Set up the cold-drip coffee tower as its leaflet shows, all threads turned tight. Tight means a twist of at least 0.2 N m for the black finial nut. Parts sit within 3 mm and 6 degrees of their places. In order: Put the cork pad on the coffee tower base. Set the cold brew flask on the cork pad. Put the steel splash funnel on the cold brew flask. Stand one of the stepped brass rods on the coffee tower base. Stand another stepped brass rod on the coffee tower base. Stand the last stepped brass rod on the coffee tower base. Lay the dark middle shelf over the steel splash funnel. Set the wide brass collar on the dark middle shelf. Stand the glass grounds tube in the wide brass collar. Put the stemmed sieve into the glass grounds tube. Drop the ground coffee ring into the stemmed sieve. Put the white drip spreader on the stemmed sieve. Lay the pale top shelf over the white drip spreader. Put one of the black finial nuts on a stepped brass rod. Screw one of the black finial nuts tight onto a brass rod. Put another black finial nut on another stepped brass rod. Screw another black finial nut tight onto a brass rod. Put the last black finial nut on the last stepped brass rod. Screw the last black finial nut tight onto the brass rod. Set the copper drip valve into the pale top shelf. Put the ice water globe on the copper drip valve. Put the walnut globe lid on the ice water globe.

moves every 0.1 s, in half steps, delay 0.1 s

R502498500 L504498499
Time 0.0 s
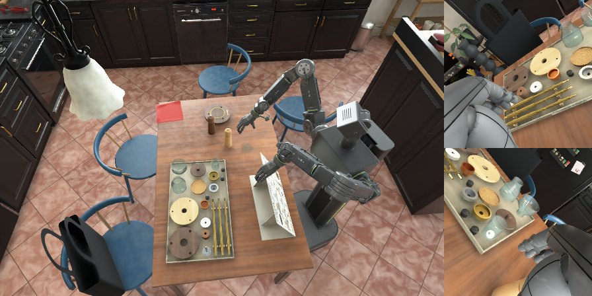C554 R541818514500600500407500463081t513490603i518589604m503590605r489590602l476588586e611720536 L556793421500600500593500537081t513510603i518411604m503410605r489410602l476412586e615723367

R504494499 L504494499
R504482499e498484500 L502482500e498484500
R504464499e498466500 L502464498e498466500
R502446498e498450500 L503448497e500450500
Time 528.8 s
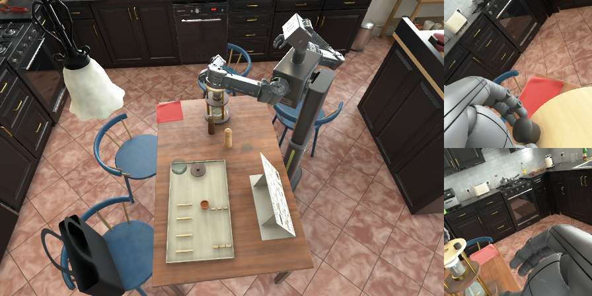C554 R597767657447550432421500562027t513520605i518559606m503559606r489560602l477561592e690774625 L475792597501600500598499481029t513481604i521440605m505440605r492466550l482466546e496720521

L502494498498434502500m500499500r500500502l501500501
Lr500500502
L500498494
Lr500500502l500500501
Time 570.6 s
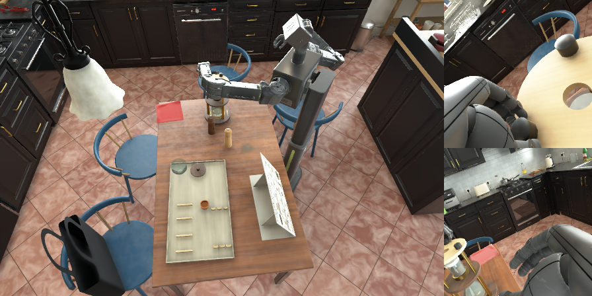C554 R598767657447550432421500562027t513520605i518559606m503559606r489560602l477561592e690775625 L476793598500600498521498402025t517479605i519440606m505444604r492467550l482468545e494725507

L498498502502380502500
L496498502502380504500m500500499
L498496502502408504500m500501500
L500498500502448504500m500501500
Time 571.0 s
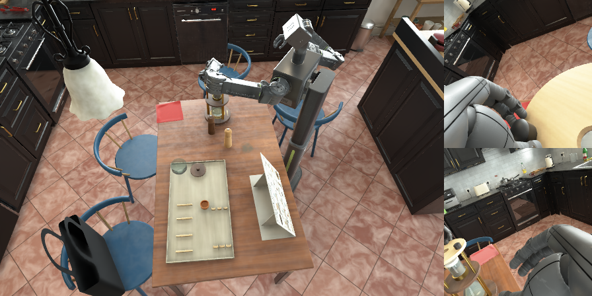C554 R597767657447550432421500562027t513520605i518559606m503559606r489560602l477561592e690775626 L476793598502600498579498438028t517481605i520438606m505442604r492467550l482468545e495723512

Lt498501500i500501500m500499501r500500502l500500501
L502498496
hold
Lt498500500m500499500r500500502l501500501
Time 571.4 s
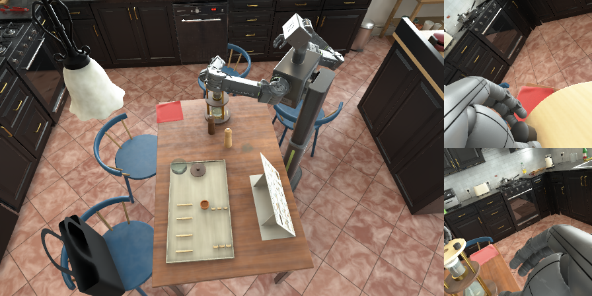C554 R597767657447550432421500562027t513520605i518559606m503559606r489560602l477561592e690775625 L476792599500600499591499458028t516481605i519439606m505442605r492467551l482468546e495723516

L500498498500502500500t498500500m501498500l500499503
L500498498500512500500r500500502
L500498496500526500500t498501500r500500502e500496482
L502498494500528500500l500500501
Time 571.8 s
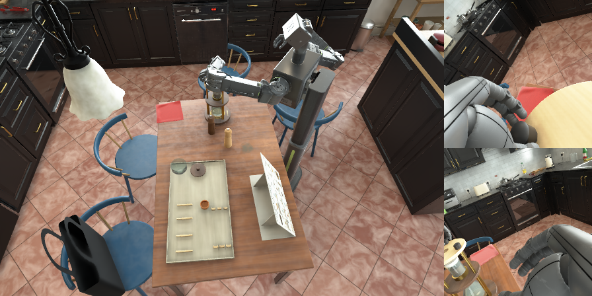C554 R597767657447550432421500562027t513520605i518559606m503559606r489560602l477561592e690775625 L475792599500600499590499456029t514481605i519439606m505440605r492467553l482467549e495723516

hold
Lr500500501
L500500498
hold
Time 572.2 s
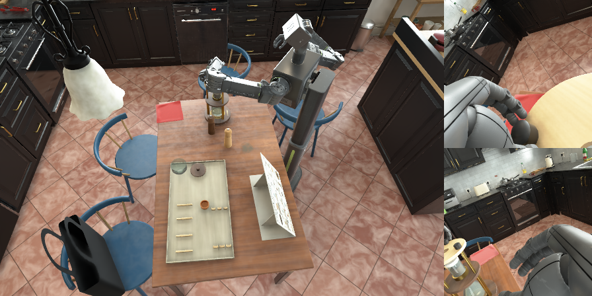C554 R597767657447550432421500562027t513520605i518559606m503559606r489560602l477561592e690775625 L476792598500600499584499445030t513482605i519439606m506440605r492467555l482467549e495723514

Lt500498500i500503500m500501501
Lt500495500i500507500m500506501
Lt500495500m500505500
Lt499500500i500507500m500506500
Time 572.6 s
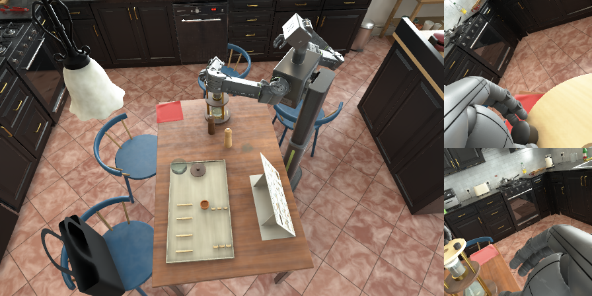C554 R597767657447550432421500562027t513520605i518559606m503559606r489560602l477561592e690775625 L475792598500600499584499445027t513481605i519442606m506441606r492467555l482467550e495723514

Lt500498499i500502499m500501499
Lt500491498i500504499m499504499r500499499
Lt501485496i499506497m499505497r500500498l501500498
Lt501488497i500504498m500504498r500500497
Lt501487497i499505498m500504498
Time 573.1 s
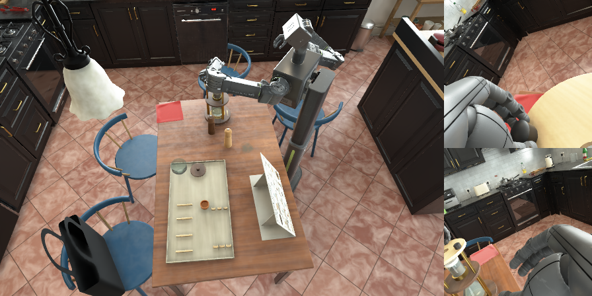C554 R597767657447550432421500562027t513520605i518559606m503559606r489560602l477561592e690775626 L476792598500600499584499445019t513478604i520448605m505447605r492466554l482467549e495723514

L500498498502512500500t501485496i499506498m500506498r500500498l501500498
L500498498502526500500t501484495i499507498r500500498
L502498496500538500500t501482494i499508498m500507497r500500498l500500498
L502498496500542500500t501479493i499509497m500508496r500500498l500500498
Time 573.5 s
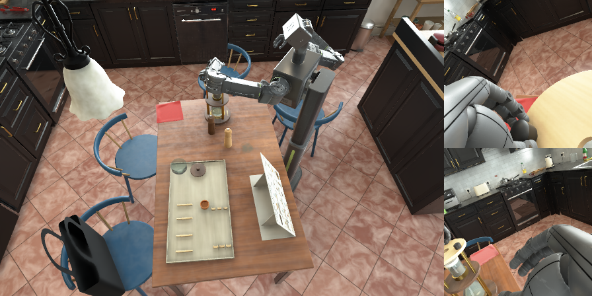C554 R597767657447550432421500562027t513520605i518559606m503559606r489560602l477561592e690775626 L476792598500600499578500438018t514478604i520448605m505447604r492467551l483467546e495723512

L502498496500544500500t500478492i499510496m500509496r500500498
L500498498502544500500t498479492i498511496r499500498l500500498e500500484
L502498498502534500500t496479493l500499499
Lr500499499l500499499
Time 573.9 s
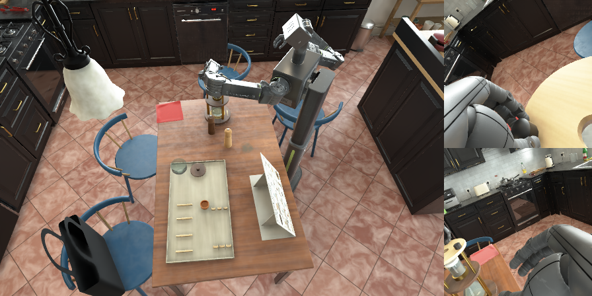C554 R597767657447550432421500562027t513520605i518559606m503559606r489560602l477561592e690775625 L475792598500600499560499420017t518477604i519447605m505448604r492467549l482467544e494724508

hold
L502498498t492479492r500499499l500499499
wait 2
Lt491479492r500499499
hold
L504498498t489479492
hold
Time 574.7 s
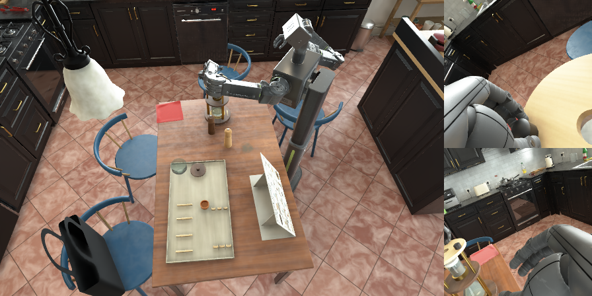C554 R597767657447550432421500562027t513520605i518559606m503559606r489560602l477561592e690774625 L476792598500600500556500417017t518476604i519447605m505448604r492465547l482465543e494723508

Lt489479492i500511496r499499500
hold
hold
Lt495488496i499506498m500506498
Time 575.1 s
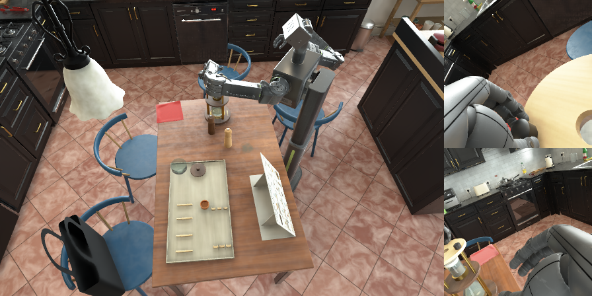C554 R597767657447550432421500562027t513520605i518559606m503559606r489560602l477561592e690774625 L476792598500600500556500417017t517476604i520447605m505447604r491464547l482465543e495723508

L502498498500500500500t499498500i499501500m500501500
L502498498500496500500t500501500i499499500m500499500r501500500
L502498498500490500500t500501500i499498500m500498500
L502500498500478500500t500501500i500498500m500498500
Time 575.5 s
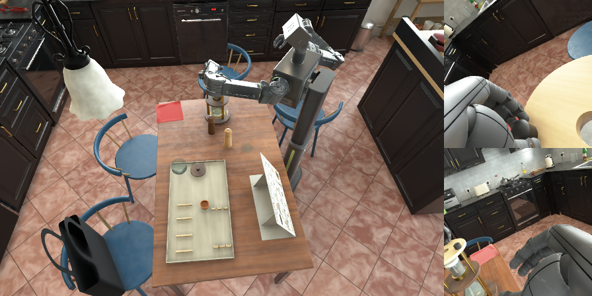C554 R597767657447550432421500562027t513520605i518559606m503559606r489560602l477561592e690774625 L476792598500600500557500418020t517478604i519446605m505446605r492464547l482465543e495723508

L502500498500464500500t500502500i500497500m500497500
L500500498500446500500t500504500i500496500m500496500e500496530
L500498498500430500500
L500498498500422500500t498502500m500497500r499501501l500502502
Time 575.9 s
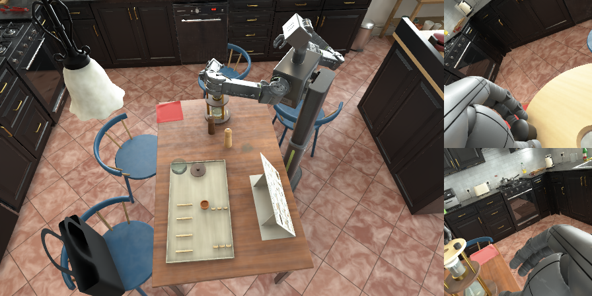C554 R597767657447550432421500562027t513520605i518559606m503559606r489560602l477561592e690774625 L476792598501600500575499434026t517481604i519442605m505442605r492464547l482465543e494723510

L500498500500422500500t497501500i500498500r500502505l500502504e504496558
L500498500500444502500t496500500i501499500r499500504l500501503
L500498498i501499500r500501503l500500502
Lr500500502l500500501
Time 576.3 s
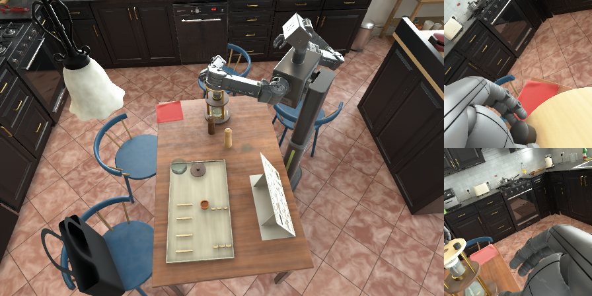C554 R597767657447550432421500562027t513520605i518559606m503559606r489560602l477561592e690774625 L476792599501600500595499469030t514482604i520440605m505440605r492466551l482467546e495723518

Ll500500501
Lr500500502l501500501
Ll501500501
Lr500500502l500500501
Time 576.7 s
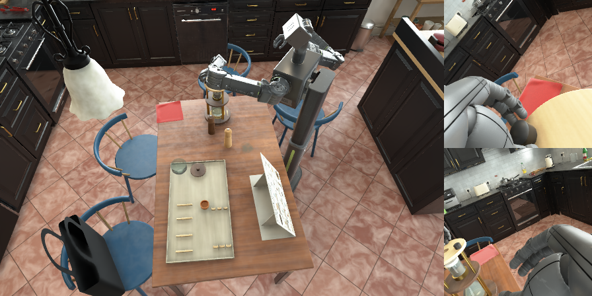C554 R597767657447550432421500562027t513520605i518559606m503559606r489560602l477561592e690774625 L476792598500600500596500471030t513482604i520440605m505440605r492466554l482467548e495722519

Ll500500501
L500498498r500500502l500500501
Ll500500501
Ll500500501
Ll500500501
L500500496
hold
L500500496500492500500
L498500496500478500500
L498498496500474500500
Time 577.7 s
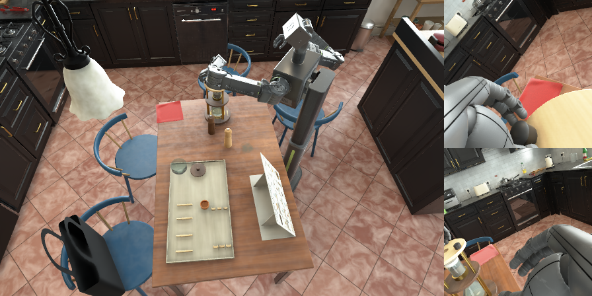C554 R597767657447550432421500562027t513520605i518559606m503559606r489560602l477561592e690774625 L475792598500600500596500472030t513482604i520440605m505440605r492466556l482467550e495722520

hold
L502498498500492500500
hold
hold
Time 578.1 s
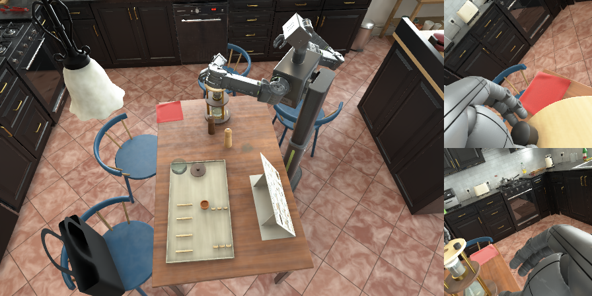C554 R597767657447550432421500562027t513520605i518559606m503559606r489560602l477561592e690774625 L475792598500600500599500483030t513482604i520440605m505440605r492466556l482467550e496723522

hold
Lt500494500i500505500m500504500
Lt500490500i500509500m500509500
Lt500494499i499501500m500501500r500500499
Lt501488497i499502499m500502499r500500497l501500498
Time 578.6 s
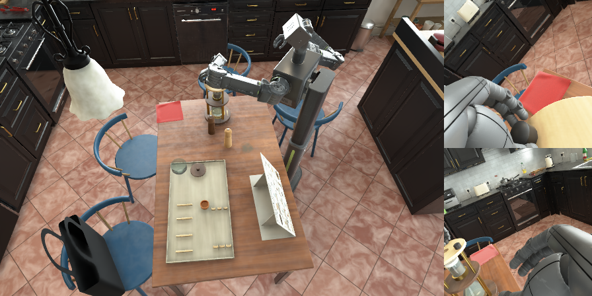C554 R597767657447550432421500562027t513520605i518559606m503559606r489560602l477561592e690774625 L475792598500600500599500483024t513480605i520444605m505444605r492466556l482467550e496723522

L498500496t502480493i499504498m500505497
Lt502479493i499507498m500507497
L498500496500508500500t502478492i499510497m500510496r500500498l501500498
L498498496500522500500m500510497r500500498
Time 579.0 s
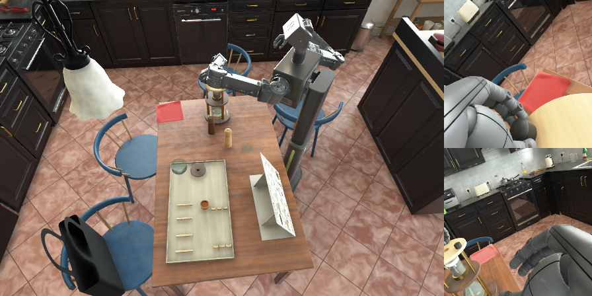C554 R598767657446550432421500562027t513520605i518559606m503559606r489560602l477561592e690774625 L476792598500600500599500483019t513476604i520445604m505445604r492466553l482467548e496723522

L500498496500534500500i499510497r500500498l500500498
L500498496500540500500t501478492r500500498l500500498e498496472
L500498496500542500500r500500498
L500498498500542500500t498478492m500507497r500500498l500500498
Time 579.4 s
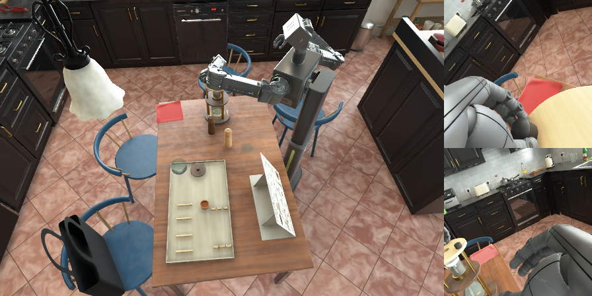C554 R597767657447550432421500562027t513520605i518559606m503559606r489560602l477561592e690774625 L475792598500600499595500468018t516476604i520445604m505447604r492466551l482467546e495723518

L502498498502534500500
L502498498502522500500
Lt494479492i499511497r500499498l500499499
hold
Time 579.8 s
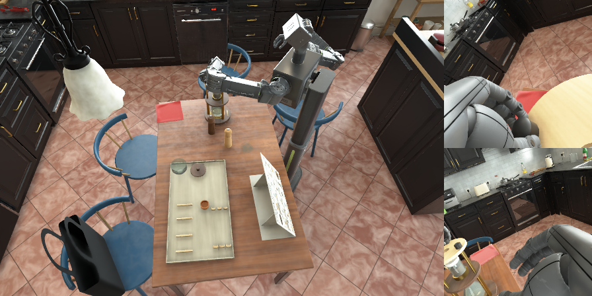C554 R597767657447550432421500562027t513520605i518559606m503559606r489560602l477561592e690774625 L475792598500600499586500449017t519476604i520444605m505447604r492466549l482467544e495723514

hold
L502500498500512500500t492479492r499499499l500499500
L502500498500522500500
L502498498500520500500
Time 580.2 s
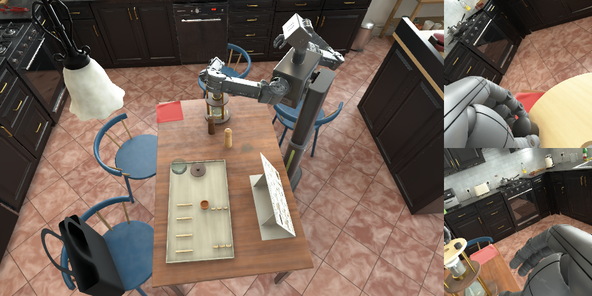C554 R597767657447550432421500562027t513520605i518559606m503559606r489560602l477561592e690774625 L475792598500600499585500447017t518475604i520444605m505447604r492465547l482466543e495723513

Lt491479492r500499500l500499500
hold
Lt490480492
hold
L500498500500504498500
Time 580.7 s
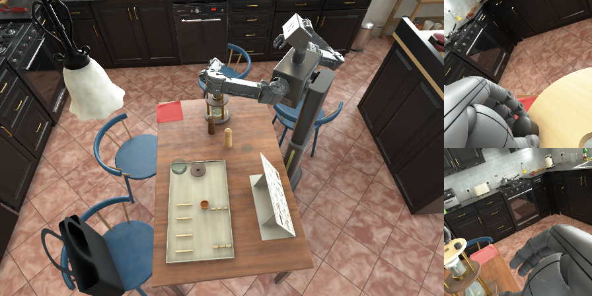C554 R597767657447550432421500562027t513520605i518559606m503559606r489560602l477561592e690774625 L475792598500600499580500440017t518475604i520444605m504447604r492464547l482465543e495723512

L500500500500512498500t489480492
L502500500500520500500
L502498498502518500500e500498492
hold
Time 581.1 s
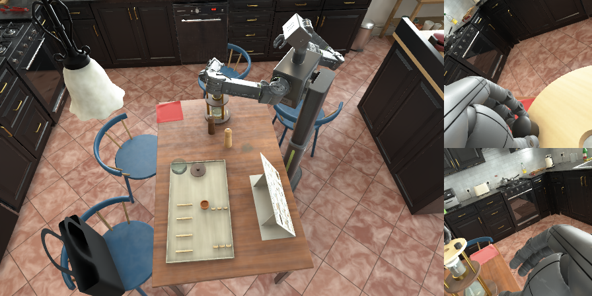C554 R597767657447550432421500562027t513520605i518559606m503559606r489560602l477561592e690774625 L475792598500600499577499436017t517475604i520444605m504447604r492464547l482465543e494723511

hold
hold
L502500500t495486495i499509497m501505498
L502500500500500500500t497495498i499503499m500502499
L502500500500496500500t500501500i500499500m500499500
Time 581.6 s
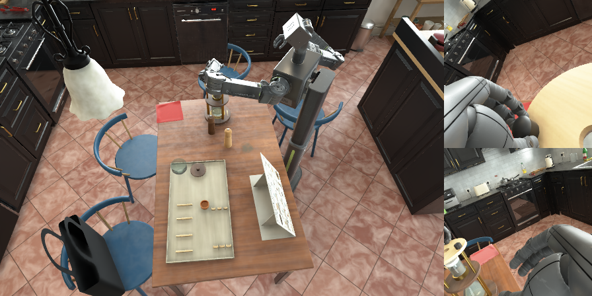C554 R597767657447550432421500562027t513520605i518559606m503559606r489560602l477561592e690774625 L475792598500600500574500433017t517475604i521444605m504447604r492464547l482465543e494723510

L502498502500490500500m500498500
L502498500500478500500t499501500i500498500m500497500
L502500500500464500500t499501500i500497500m500497500
L500500500500448500500t500502500i500496500m500497500e502498536
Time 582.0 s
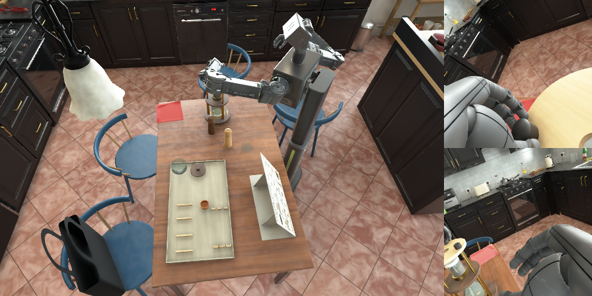C554 R597767657447550432421500562027t513520605i518559606m503559606r489560602l477561592e690774625 L475792598500600499580500440023t516479604i520442605m504445604r492464547l482465543e494723512

L500500498500438500500i500498500
L500498498500452500500
Lt501500499
hold
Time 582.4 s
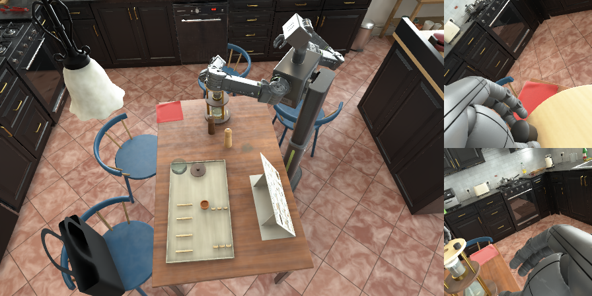C554 R597767657447550432421500562027t513520605i518559606m503559606r489560602l477561592e690774625 L475793598501600500594499467027t516481604i520440605m504442604r492464547l482465543e495723518

hold
hold
L500498498500486500500t500499500
L500498500500476500500
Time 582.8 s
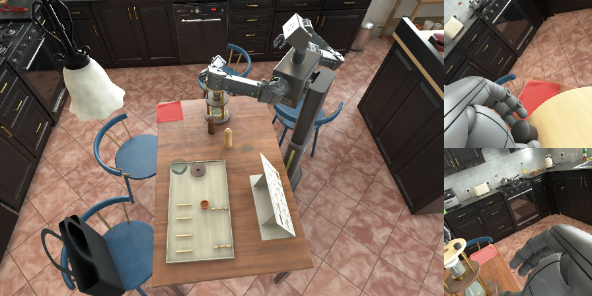C554 R597767657447550432421500562027t513520605i518559606m503559606r489560602l477561592e690774625 L475792598501600500595499469027t517481603i520440605m504442604r492464547l482465543e495723518

L500498500500476500500e504494524
hold
hold
hold
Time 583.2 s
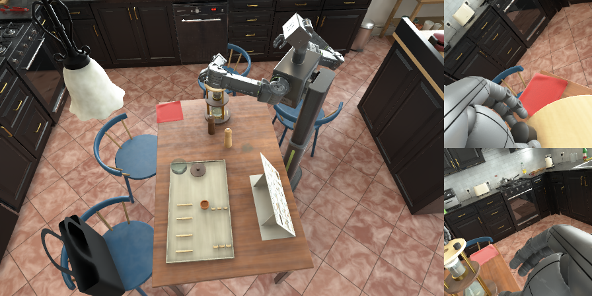C554 R597767657447550432421500562027t513520605i518559606m503559606r489560602l477561592e690774625 L475792599501600500598499480027t517480604i520440605m504442604r492464547l482465543e496722522

hold
hold
Lt496500501i499502500m501500501r500502508l501503507
Lt496494501i499508500m501503501
Lt496492501i500509500
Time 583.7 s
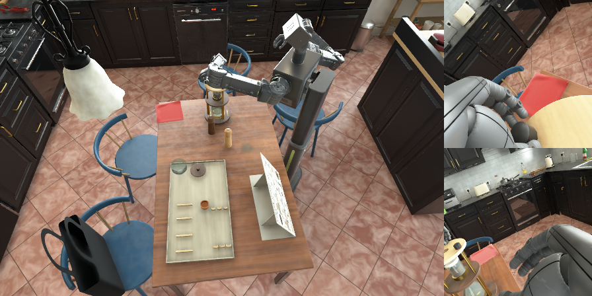C554 R597767657447550432421500562027t513520605i518559606m503559606r489560602l477561592e690774625 L475792599501600500598499480027t517480604i520440605m504442604r492465549l482465544e496722522

Lt498502500i500504500m501504500l500500502
Li500503500m500505500
Lt499489497i499503499m500504499
Lt501477493i499508497m499507497r500500497l500500498
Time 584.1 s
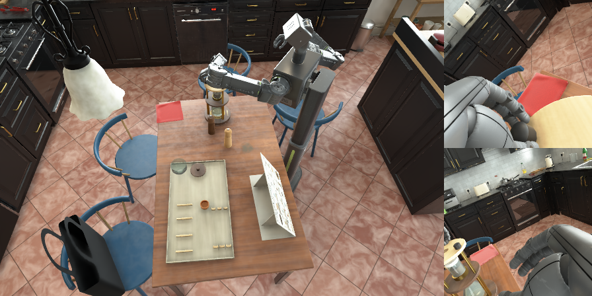C554 R598767657446550432421500562027t513520605i518559606m503559606r489560602l477561592e690774625 L475792599501600500598499480022t514481605i520447605m505446605r492466555l482467550e496722522

Lt501479495i499505498m500504498l501500498
L502498496500502502500t500484496
L500498496500514500500t500483495i499506498m500506497r500500498l501499498
L498500496500526500500t500481494i499508498m500508497r500500498
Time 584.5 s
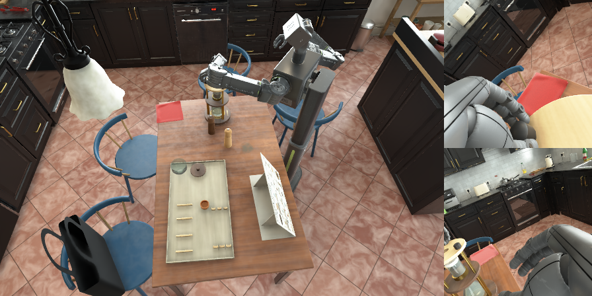C554 R598767657446550432421500562027t513520605i518559606m503559606r489560602l477561592e690774625 L476792599501600500598499480018t514477605i520448605m505446605r492466553l483467548e496722522

L500500496500536500500t500478493i499509497m500509496r500500498l500500498
L500498496500540500500t500476492i498510497m500510496r500500498l500500498
L500498496500540500500t499474490i498511496m500511495r500500498
L500498496502538500500t497475490r500500498l500500498
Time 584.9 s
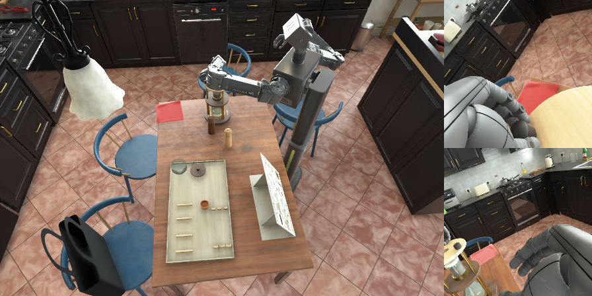C554 R598767657447550432421500562027t513520605i518559606m503559606r489560602l477561592e690774625 L476792598500600499593499463016t517476605i520449605m505446605r492466551l482467546e495723518

L500498496502528500500r500499498l500499498
Li499508497
hold
hold
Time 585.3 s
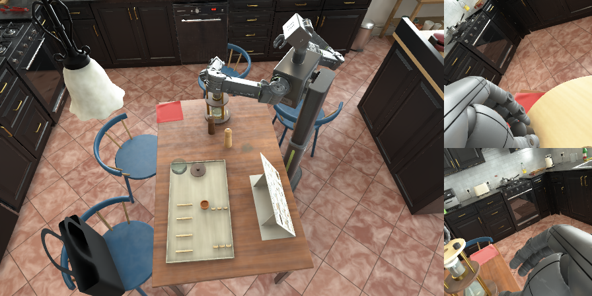C554 R598767657447550432421500562027t513520605i518559606m503559606r489560602l477561592e690774625 L476792598500600499585499447013t518474604i520451604m506446605r492465548l482466544e495723514

Lt495477491m499512495r500499499l500499499
Lt496483494i499506498m499509496
Lt498494498i499502499m500503499l500499500
L498498496500498500500t500501500i500499500m501500500r500501501l500501501
L498498496500494500500t500501500i500498500m501499500
L498500496500490500500t500501500i500498500m500498500
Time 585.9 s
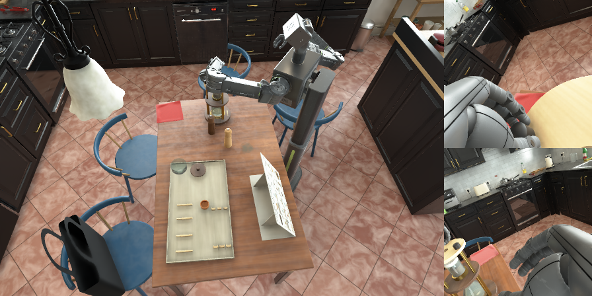C554 R597767657447550432421500562027t513520605i518559606m503559606r489560602l477561592e690774625 L476792598500600499585499447017t518477604i520450604m505446605r492465548l482465543e495723514

L500500496500478500500t499501500i500497500m500497500e502494518
L500500496500466500500t498504499i500493500m500494500r500500501l501500501
L500498498500458500500t495505500i500492501m500496500r500500503l501501502
L500498498500456500500t494504500m500497500l501501504
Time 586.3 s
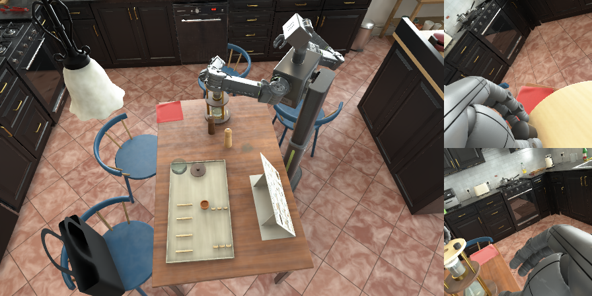C554 R597767657447550432421500562027t513520605i518559606m503559606r489560602l477561592e690774625 L475792598501600499592499460025t518480604i520445604m506441605r492466549l482466544e495723516

L500498498500468500500t494502500
Lt498500500r500500502
Li500499500l500500501
Lr500500502l500500502
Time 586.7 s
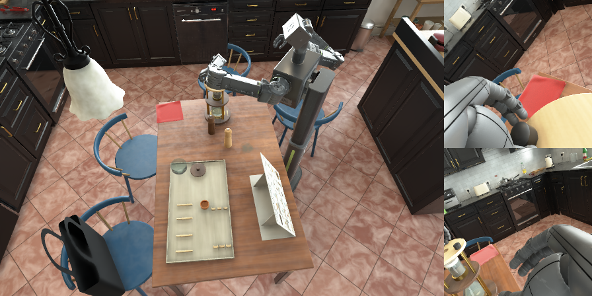C554 R597767657447550432421500562027t513520605i518559606m503559606r489560602l477561592e690774625 L475792598501600500597499477030t512483604i520440605m505440605r492466552l482467548e495723520

Lt500499500
Lt500497500i500503500m500502500r500501503l500500502
Lt500492500i500505500m500508500
Lt500490500m500505500
Lt500501500i500505500m500505500
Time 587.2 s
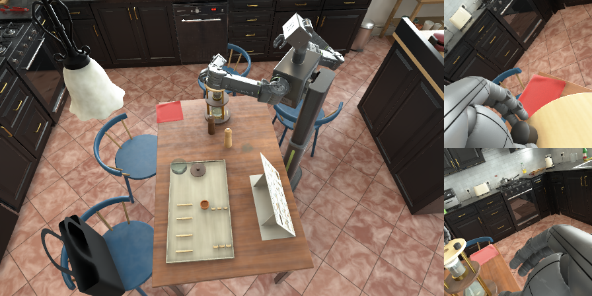C554 R597767657447550432421500562027t513520605i518559606m503559606r489560602l477561592e690774625 L475792598501600499597499477024t512480605i520443605m505444605r492467555l482467550e495723521

Li500505500
Lt500497499i500501500m500501500
Lt501485497i499503499m500503499r500499499l500500499
Lt502476493i499507497m499508496r500500498l500500498
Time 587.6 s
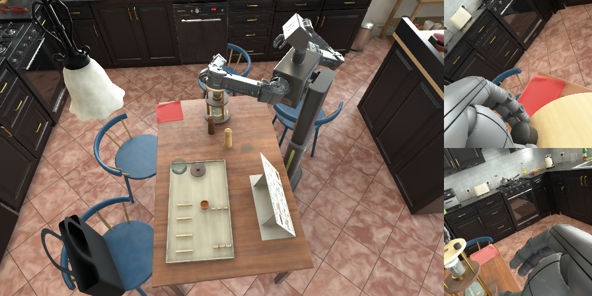C554 R597767657447550432421500562027t513520605i518559606m503559606r489560602l477561592e690774625 L475792598501600499597499476022t512481605i520447605m505446605r492467555l482467550e495723521

L502498496500502502500t503471490i498511496m499512495r500500497
L500500496500512502500l501500498
L500500494500526500500m500512495r500500498l501499498
L500498494500534500500i498512496r500500498e498498472
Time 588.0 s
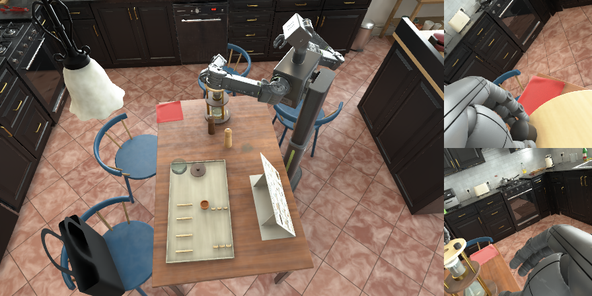C554 R598767657446550432421500562027t513520605i518559606m503559606r489560602l477561592e690774625 L476792598500600499596500473018t512477604i520447605m505447605r492466553l482467548e495723520

L502498496502538500500r500500498l500500498
L502498496502538500500t501474490r500500498l500500498
L502500498500536500500
L502500498500526500500t497474490i499513495r499500498l500500498
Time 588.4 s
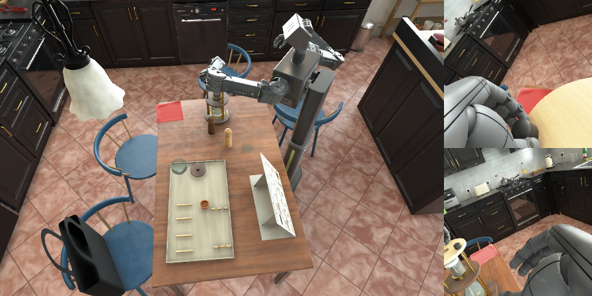C554 R597767657447550432421500562027t513520605i518559606m503559606r489560602l477561592e690774625 L475792598500600499588500452018t517477604i519446605m505447605r492467550l482467545e495723515

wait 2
Lt495475490r500499499l500499499
hold
L502498498500502500500t494475490r500499499
L502498498500512500500
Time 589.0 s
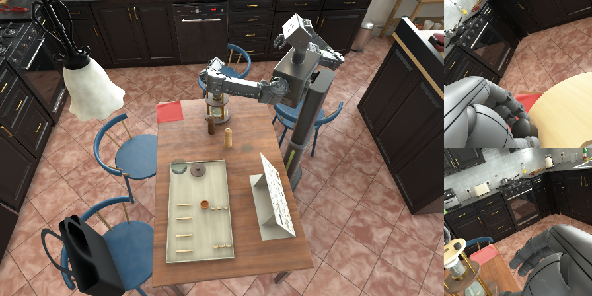C554 R597767657447550432421500562027t513520605i518559606m503559606r489560602l477561592e690774625 L476792598500600499584500445017t517476604i520447605m505447605r492466548l482466543e495723513

L502498498500522500500e500498488
L500498496500520500500t493475490i498511496r500499499l500499499
L500498496
hold
